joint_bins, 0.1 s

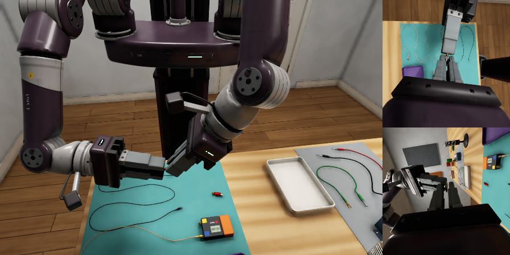R joints 2 58 46 45 -95 -85 -61, 515 15 204, 1 99 -12, 5 -12 -99, 15. L joints -1 45 16 83 51 49 52, 515 50 213, -1 -58 -81, -100 1 1, 9. Torso joints 812. Camera 820 97 552, -78 -4 -62, -6 100 0

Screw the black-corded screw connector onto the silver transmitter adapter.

128 126 135 121 128 128 87 42 128 128 128 128 128 128 128 0 128
